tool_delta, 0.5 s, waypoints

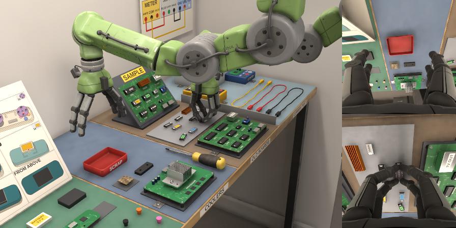R 100 620 1284, 0 100 0, 82 0 -57, 0, tips 18 -6 146, 18 8 147, -18 9 147, -18 -8 147. L -212 497 1021, 0 100 0, 66 0 75, 126, tips 18 74 147, 18 -74 147, -18 -74 147, -18 74 147. Base. Camera 647, -1 43 90, 100 3 0

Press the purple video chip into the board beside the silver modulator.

R499503474500500510500t500511494i500482491m500483491r500518491 L500500500500500500500 B500500500
